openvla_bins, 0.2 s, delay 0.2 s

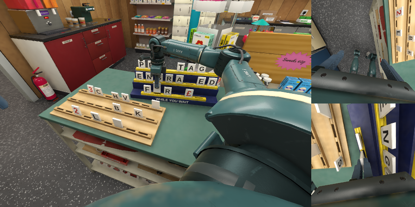R 7 -103 667, -1 75 66, 18 -65 74, 6. L -363 25 221, 0 75 66, 73 -45 51, 110. Base. Head -43 41. Camera 471, 0 -75 -66

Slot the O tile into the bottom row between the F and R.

128 129 130 128 128 128 0 128 128 128 128 128 128 255 128 128 128 128 128
